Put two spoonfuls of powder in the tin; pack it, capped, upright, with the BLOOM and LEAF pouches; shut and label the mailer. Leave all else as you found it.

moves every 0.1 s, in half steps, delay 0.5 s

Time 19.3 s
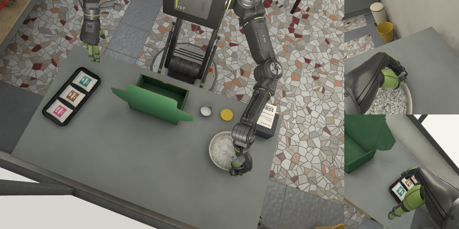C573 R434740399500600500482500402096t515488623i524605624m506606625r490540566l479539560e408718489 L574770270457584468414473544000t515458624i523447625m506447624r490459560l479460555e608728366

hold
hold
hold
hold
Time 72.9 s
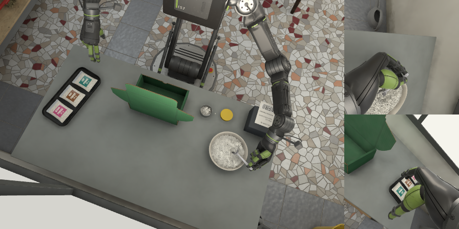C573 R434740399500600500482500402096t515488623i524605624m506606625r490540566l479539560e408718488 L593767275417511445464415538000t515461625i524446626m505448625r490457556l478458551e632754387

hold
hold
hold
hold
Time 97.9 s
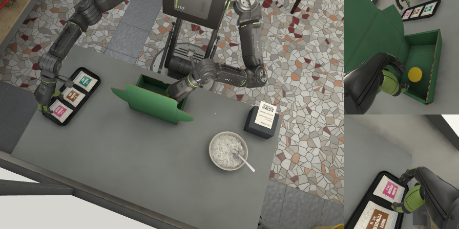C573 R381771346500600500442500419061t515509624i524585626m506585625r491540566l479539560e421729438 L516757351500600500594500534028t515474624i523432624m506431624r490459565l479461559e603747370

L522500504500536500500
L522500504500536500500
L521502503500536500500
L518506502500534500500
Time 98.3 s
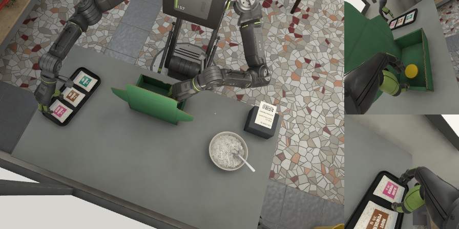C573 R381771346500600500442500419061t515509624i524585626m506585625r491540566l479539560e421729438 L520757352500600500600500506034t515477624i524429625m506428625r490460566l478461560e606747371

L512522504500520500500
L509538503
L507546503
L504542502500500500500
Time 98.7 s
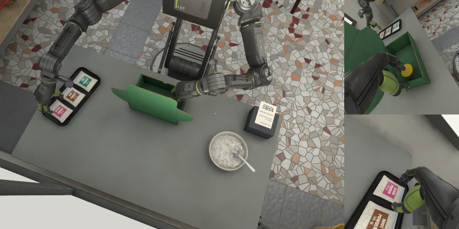C573 R382771346500600500442500419061t515509624i524585626m506585625r491540566l479539560e421729438 L524758353500600500598500479034t515478624i524428625m506428625r490459566l478461560e607746371

L501526502
hold
hold
L501498502t500494500i500504501m500505500
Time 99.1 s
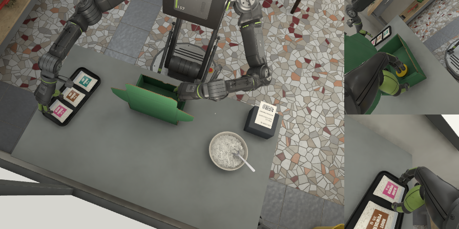C573 R381771346500600500442500419061t515509624i524585626m506585625r491540566l479539560e421729438 L527762353500600500593500464034t515478624i524428625m506428625r490459566l478461560e607748372

hold
Li500504500m500505500
Lt500495500i500507500m500505500
Lt500496500m500505500
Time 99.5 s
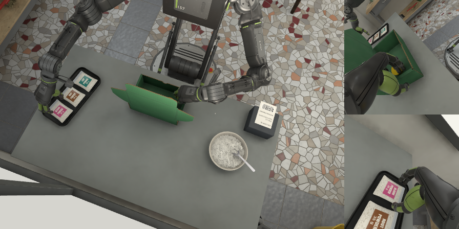C573 R381771346500600500442500419061t515509624i524585626m506585625r491540566l479539560e421729438 L527769353500600500593500464034t515478624i524428625m506428625r490459566l478461560e609751373

Lt500496500i500506500m500505500
Lt500496500i500507500m500505500
Lt500496500i500506500m500505500
Lt500495500i500506500m500505500
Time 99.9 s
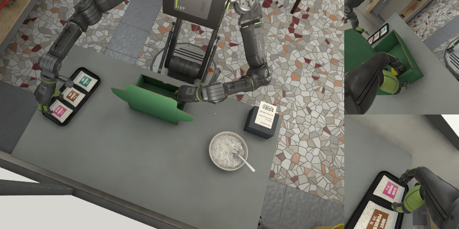C573 R382771346500600500442500419061t515509624i524585626m506585625r491540566l479539560e421729438 L527769353500600500593500464024t515472624i524433626m506433625r490459566l478461560e608751373

Lt500495500i500502499m500505500
Lt499500500m500506500
Lt500492497i499506498m500504498r500500499l500500499
Lt501483494i498511497m499507496r500500497l501500497
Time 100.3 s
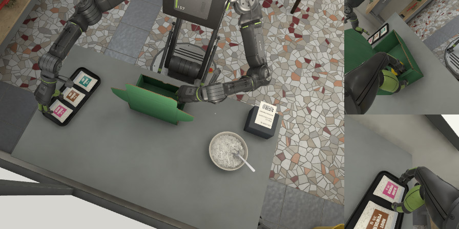C573 R382771346500600500442500419061t515509624i524585626m506585625r491540566l479539560e421729438 L527769353500600500593500464012t515467625i524441626m506440625r490459566l478461560e608751373

Lt503475490i497513496m499509494
Lr500500497
Li497512495m499510494r500500497l501500497
Lm499510495
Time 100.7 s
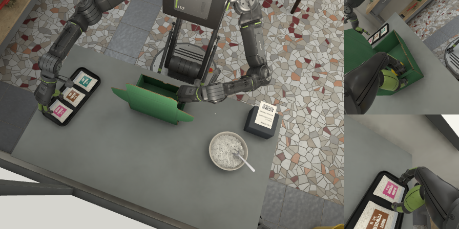C573 R381771346500600500442500419061t515509624i524585626m506585625r491540566l479539560e421729438 L527768353500600500593500464007t515466625i524443625m507444626r490459566l478461560e608751373

Lr500500497
Lr500500497l500500498
R503502501
R506532498500498500500 Lr500499497l500500498
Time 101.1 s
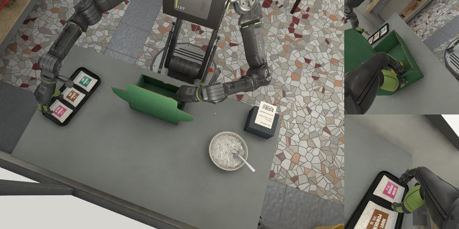C573 R382771346500600500442500419061t515509624i524585626m506585625r491540566l479539560e421729438 L527769353500600500593500464004t515464624i523445626m506444625r490460563l479461557e608751373

R509562496
R508562497
R504544499 Lr499499499l500499499
R503522501
hold
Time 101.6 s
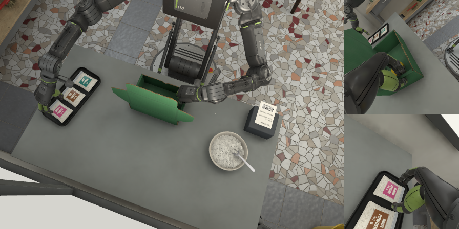C573 R382772345500600500442500418061t515509624i524585626m506585625r491540566l479539560e422730437 L527769353500600500593500464004t515464624i523445626m506444625r490460559l479461553e608751373

Lr500499499l500499499
Rm501499501
Rt500506500m500500501
R501502504
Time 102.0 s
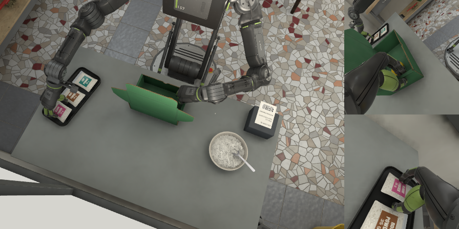C573 R383783344500600500443500418062t515509624i524585626m506586625r491540566l479539560e423734437 L527769353500600500593500464004t515464624i523445626m506444625r490459557l479460552e608751373

hold
Ri500497500m500497500l500500499
Rt501507500i499495500m500495500r500500498l500500498
Rt501509500i499494500m500493500r500500497l500500497
Rm500493499
R502500503t501510499i500495500m500492499r500500497l501500497
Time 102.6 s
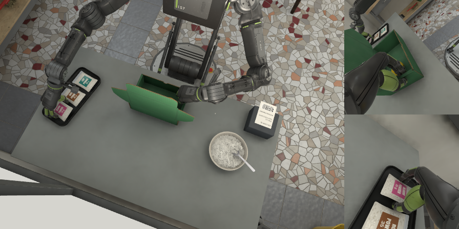C573 R383783344500600500443500418060t515511624i524585626m506587625r491540566l479539560e423734436 L527769353500600500593500464004t515464624i523445626m506444625r490458556l478459551e608751373

R502498503t500511499i500494500m500491499r499500497l501501498
Rt500512499i500493499
R501496504t499505499r499501498l500501499
R501496504
R501496504t500506500i500495500m500493499
R502496503
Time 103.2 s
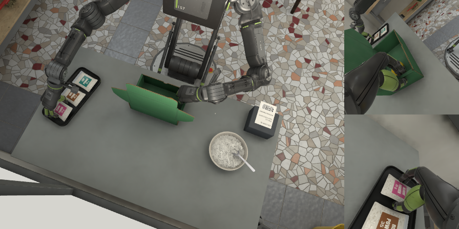C573 R383783344500600499443499418056t515513624i523583626m506585625r491540563l479539557e423734436 L527769353500600500593500464004t515464624i523445626m506444625r490458556l478459551e608751373

R502494503
R501494504t500507499i500495499m500494499
hold
R502494503
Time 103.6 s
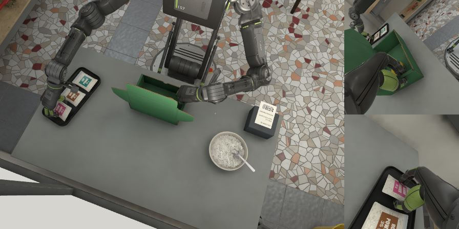C573 R383782344500600499443499418046t515518624i524579625m506581625r490541561l479540555e423734437 L527769353500600500593500464004t515464624i523445626m506444625r490458556l478459551e608751373

R502494503t500506500i499496500m499495500
R501494502t500507499i499495500m499494499
R501494502t500508499i499494500m500494499
R502494503t500510498i500494499m500493498
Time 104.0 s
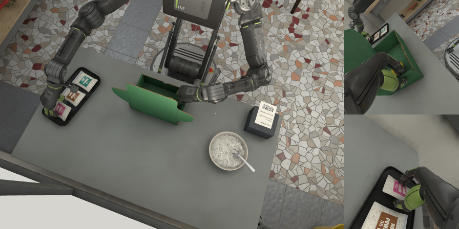C573 R383781345500600500443500418041t515520624i524576625m507578625r490541560l479541555e423734437 L527769353500600500593500464004t515464624i523445626m506444625r490458556l478459551e608751373

R502494503t500510498i500494499m500493499l500500499
Rt500510499i500493499m500492499r500501499
R501496502t500509499i499493499m500492499
Rt500510498i499493499m500490498r500501498l501500499
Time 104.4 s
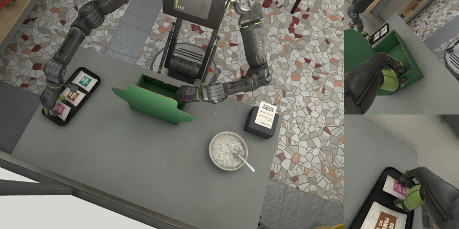C573 R383781345500600500443500418037t515523624i523574625m506576625r490541560l479541555e423734437 L527769353500600500593500464004t515464624i523445626m506444625r490458556l478459551e608751373

Rt501512497i499492498m500489497
Rt501513497i500492499m499489497
Rt501513497i500492498r500500499l500501499
Rt501513497i499492499m499489497r500501499
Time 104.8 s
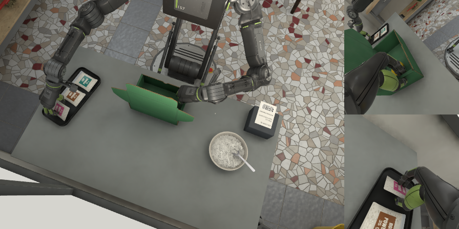C573 R383779345500600500443500418029t515528623i524571625m506573625r490541560l478541554e423733437 L527769353500600500593500464004t515464624i523445626m506444625r490458556l478459551e608751373

Rt501514496i499490497m500488496r500501498l500501499
Rt501515495l500500499
R503508505
hold
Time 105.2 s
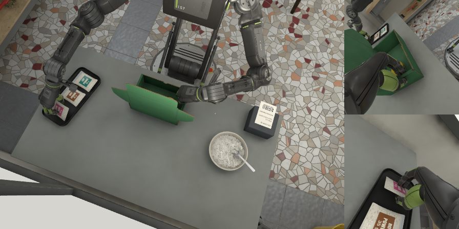C573 R382778344500600499443499418022t515532622i523567625m506570624r490542558l479541553e423733437 L527769353500600500593500464004t515464624i523445626m506444625r490458556l478459551e608751373

R503508505
hold
R503506505
hold
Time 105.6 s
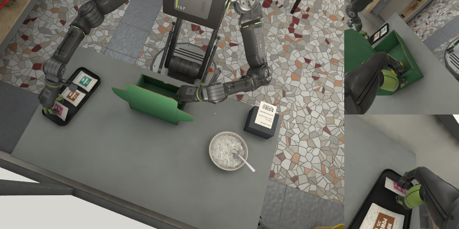C573 R382778344499600498443498418018t515533622i524566624m506568624r490543557l478542552e423733437 L527769353500600500593500464004t515464624i523445626m506444625r490458556l478459551e608751373

Rt501512497r500500499l500500499
R502504506
hold
Rt502513496i499491498m499490497
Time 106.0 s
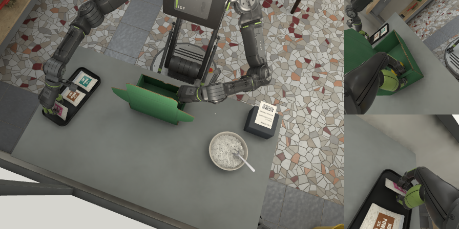C573 R383778344499600498443498418016t514535622i524565624m506567623r490543557l478541552e422733437 L527769353500600500593500464004t515464624i523445626m506444625r490458556l478459551e608751373

Rm499490498
hold
Rm500492498
R503500505t502514495
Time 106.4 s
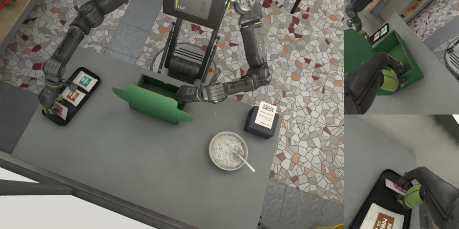C573 R383778344499600499443499418013t514536622i524564624m506565623r490543556l478541551e422733437 L527769353500600500593500464004t515464624i523445626m506444625r490458556l478459551e608751373

R503492505
R502480503t501514495i499492498m500491497
R501470502i499491498
R501458502m499492497
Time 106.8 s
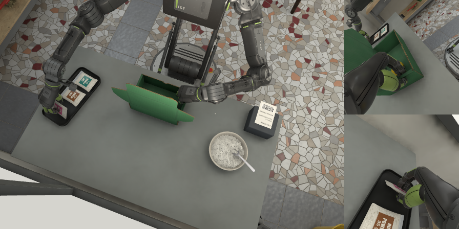C573 R383777344500600499443499418011t514536622i523562624m506563623r490543556l478541551e422732437 L527769353500600500593500464004t515464624i523445626m506444625r490458556l478459551e608751373

R502456503t501512496i498491497m499491497
R504468502t502513496i498491497
hold
hold
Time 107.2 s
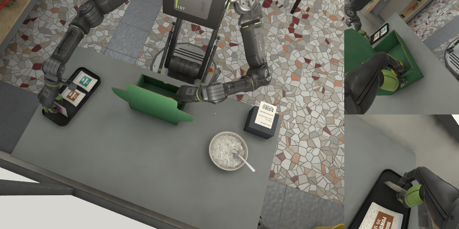C573 R383776345500600500443500418006t515539621i523561624m506561623r490543556l478541551e422732437 L527769353500600501593500464004t515464624i523445626m506444625r490458556l478459551e608751373

R501498502t502515495i499490497m500490496
R508496504500498500500e496494505
R537488519500496500500
R568478536498496501500t502516494i498489496m499489495
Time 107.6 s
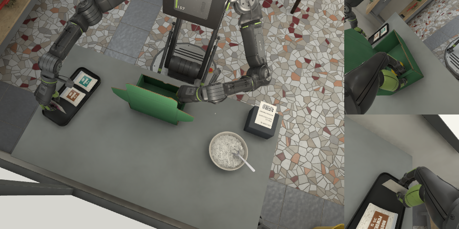C573 R383768345500600500443500418006t514539622i523560624m506560624r490543556l478541551e422729437 L527769353500600500593500464004t515464624i523445626m506444625r490458556l478459551e608751373

R588474549500496500500
R596472553500494500500 Lt502476490i498511496r500499500l500499500
R599474554502494499500
R601474553502494499500
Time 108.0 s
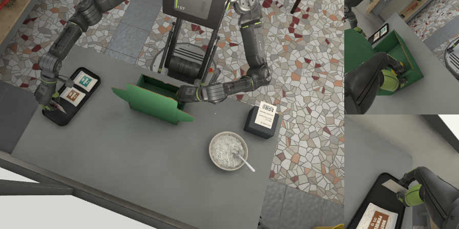C573 R383769345500600500443500418005t514539622i523559625m507560624r490543556l478541551e421728437 L527769353500600501593500464004t515464624i523445626m506444625r490458556l478459551e608751373

R600472551502494499500
R601474553502494499500
R601474553502494499500e492490520
R601472553502494499500
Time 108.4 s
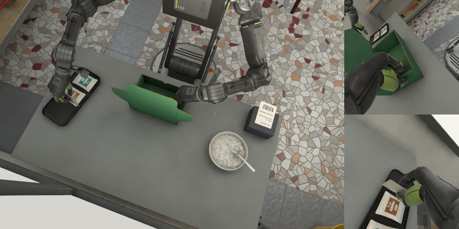C573 R400764354499600499446499416005t514539623i523559625m506560624r490543556l478541551e415730451 L527769353500600500593500464004t515464624i523445626m506444625r490457556l478459551e608751373

R601472550501494497500
R602474547501494497500
R607478537502492499500
R611482522502492499500
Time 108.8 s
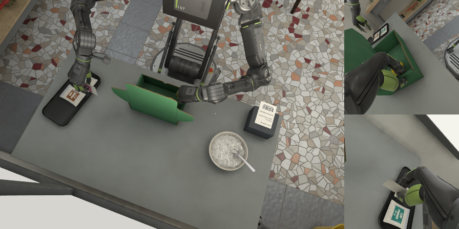C573 R421759365499600499450499414005t514539623i523559625m506560624r490543556l478541551e412730458 L527769353500600501593500464004t515463624i524444626m506444625r490457556l478458551e608751373

R611488497502492499500
R609496472502494499500
R602504451502494499500e555504403
R592510436500494500500e561500408
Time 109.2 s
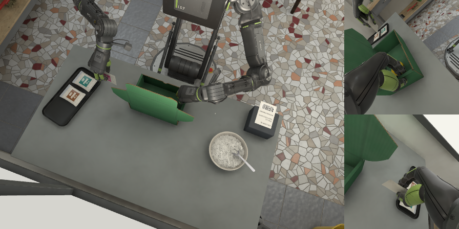C573 R442754376500600499453499411005t514539623i523559625m506559624r490543556l478541551e411729459 L527769353500600501593500464004t515463624i524444626m506444625r490457556l478458551e608751373

R585512429500494500500e567502416
R582512428500494500500e570504424
R559508448e550500449
R525502480498498501500
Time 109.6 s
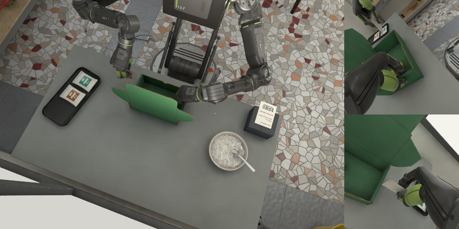C573 R467752374500600500459500409005t514539623i523559625m506559624r490543556l478541551e421730438 L527769353500600501593500464004t515463624i524444626m506444625r490457556l478458551e608751373

hold
hold
hold
hold
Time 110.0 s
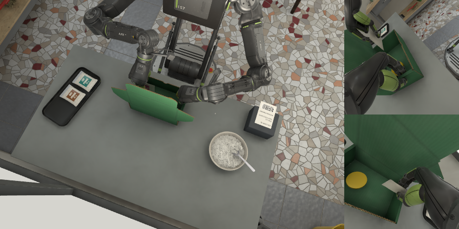C573 R483755361500600501462501407005t514539623i523559625m506559624r490543556l478541551e432730425 L527769353500600500593500464004t515463624i524444626m506444625r490457556l478458551e608750373

R500498500
hold
R498498501
R498498501
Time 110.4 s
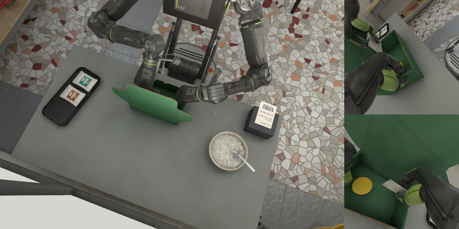C573 R487755358499600500463500407005t514539623i523559625m506559624r490543556l478541551e435730422 L527769353500600500593500464004t515463624i524444626m506444625r490457556l478458551e608751373

Rt501516494
hold
R499510503t500512496i499492497m499492496
R499546503t500509497i500494498m500493497r500501500
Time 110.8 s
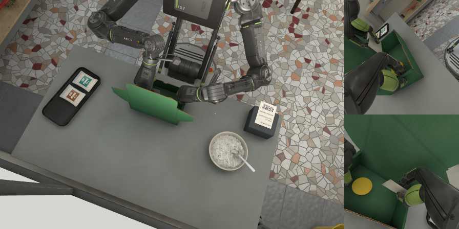C573 R487755358500600500463500407005t514539623i523559625m506559624r490543556l478541551e435730422 L527769353500600501593500464004t515463624i524444626m506444625r490457556l478458551e608751373

R499578503t500506499i500496499m500495498
R499588503t500505499
R498576501t500504499i499497499
R498560501t501505499m499496498
R499542503t501503499i500498500m500497499
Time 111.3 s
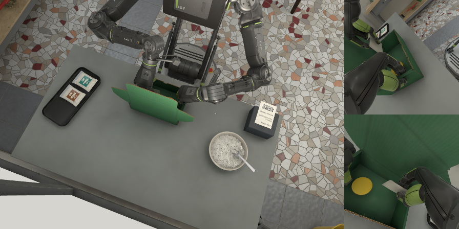C573 R486758357500600500463500407006t514538623i523559625m506560624r490543556l478541551e435731422 L527769353500600501593500464004t515463624i524444626m506444625r490457556l478458551e608751373

R501522504t500501500i501500500m500499500
Rt500500499i500502500m501503501
R501502504t500498500i500504500m500505501
R501500504t500493499i500507500m500508500r500499501l500500501
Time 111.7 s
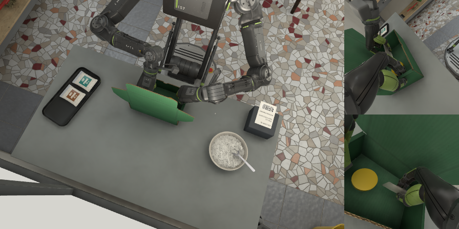C573 R486776357500600500463500407007t513536624i523559625m506559624r490543556l478541551e435741426 L527769353500600501593500464004t515463624i524444626m506444625r490457556l478458551e608751373

R501498504t501478500i500521500m500519500r500498503l501499503
R501498504t501479500m500517500r500496505l501497504 Lt503477491i498512495
R501496504i500514500r500498506l501499504
Rt501494500l500499503
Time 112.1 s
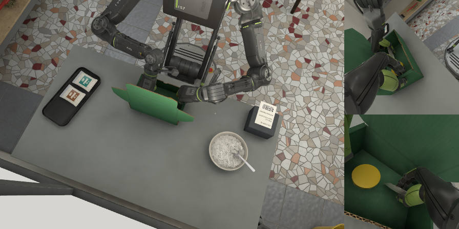C573 R487779358500600500463500407010t514535624i524560625m507561624r490543556l478541551e435743427 L527769353500600501593500464004t515463624i524444626m506444625r490457556l478458551e608751373

R501496504r500499503l500500502
R501498504r500500502l500500502e497494499
R501498504r500500502
Rr500500502l501500502
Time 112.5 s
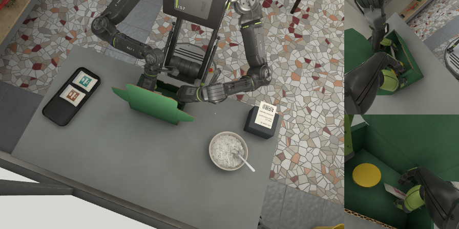C573 R487779358500600500463500407051t514514624i524580625m506580625r490540561l478539554e435743427 L527769353500600501593500464004t515464624i524445626m506444625r490457556l478458551e608751373

Rr500500502
Rl500500502
Rl500500502
Rl500500501
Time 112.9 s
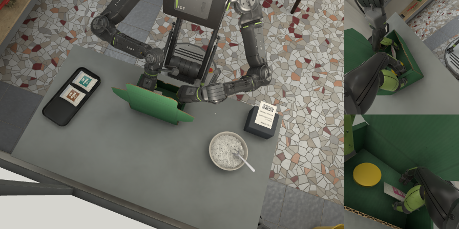C573 R487779359500600500463500407054t515512624i524581625m506581625r490540564l478539557e434743427 L527769353500600500593500464004t515464624i524445626m506444625r490457556l478458551e608751373

R502490503
R502462506
R503430508
R504408509
R500402517t500496500i500504500m500505500
R481408529e481450501
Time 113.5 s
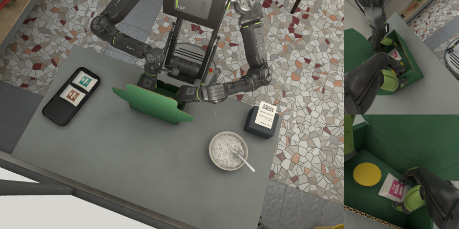C573 R487779359500600500463500407054t515512624i524581625m506581625r490540566l478539560e434742427 L527769353500600500593500464004t515464624i524445626m506444625r490457556l478458551e608751373

R461428543500502500500e462452523 Le503496498
R438456554500506500500e444458550
R420480561500506500500e433474576
R413492561502506499500e437488586
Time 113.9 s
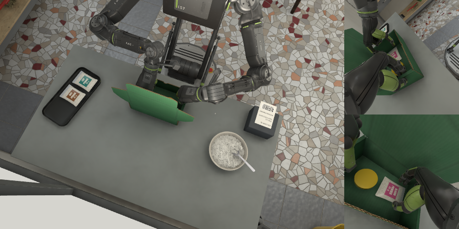C573 R487764360500600500463500407054t515512624i524581625m506581625r490540566l479539560e434735424 L527769353500600500593500464004t515464624i525445626m506444625r490457556l478458551e608751373

R410496556502506499500
R405502545500506500500
R403506534500506500500 L501498502
R400512524500506500500
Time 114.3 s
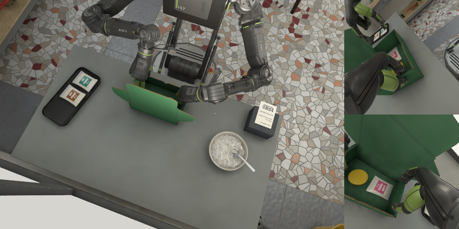C573 R477752370499600499461499408062t515508624i524585625m506585625r490540566l479539560e423726434 L527769353500600500593500464004t515464624i524445626m506444625r490457556l478458551e609750373

R398514513500506500500
R397518502500506500500 Lt504476490i497512495
R398520496501506502500
R399522493499506503500
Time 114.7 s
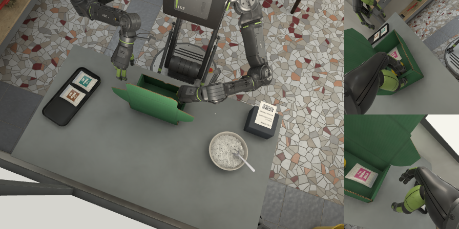C573 R460751379500600499457499410062t515508624i524585625m506586625r490540566l479539560e414726450 L527769353500600500593500464004t515464624i524445626m506444625r490457556l478458551e609750373

R401522492498506501500
R401522492498506501500
R406528493498506501500
R423544494
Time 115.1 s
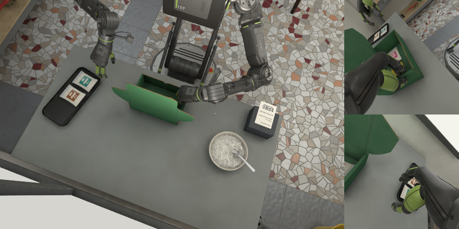C573 R436756382501600500453500412062t515508624i524585625m506586625r490540566l479539560e409726470 L527769353500600500593500464004t515464624i525445626m506444625r490457556l478458551e609750373

R446552495
R474532498498502501500
R496508501
hold
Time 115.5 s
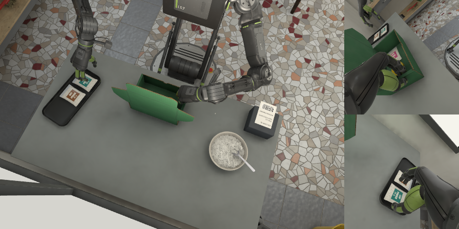C573 R417760380500600500450500413062t515508624i524585625m506586625r490540566l479539560e408726475 L527769353500600500593500464004t515464624i525445626m506444625r490457556l478458551e609750373

R504498502
hold
hold
hold
